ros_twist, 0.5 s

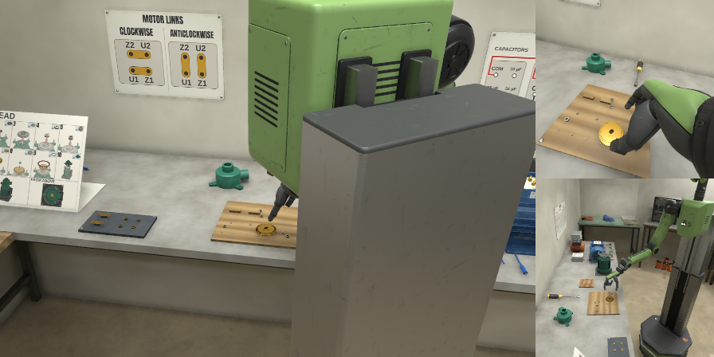R 581 -239 82, 28 32 -91, 76 -65 0, 46, tips 15 5 124, 15 88 125, 6 44 74, -10 40 66. Base. Camera -403 340 767, 77 -44 -46, -48 -88 2

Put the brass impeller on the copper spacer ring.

twist: {linear: {x: -0.002, y: 0.000, z: -0.026}, angular: {x: 0.01, y: 0.00, z: 0.00}}
gripper: {position: 0.047}
thumb: {thumb_x: -0.001, thumb_y: -0.007, thumb_z: 0.000}
index: {index_x: 0.000, index_y: 0.009, index_z: 0.000}
middle: {middle_x: 0.000, middle_y: 0.000, middle_z: 0.000}
ring: {ring_x: 0.000, ring_y: 0.000, ring_z: 0.000}
cmd_vel: {linear: {x: 0.000, y: 0.000}, angular: {z: 0.000}}
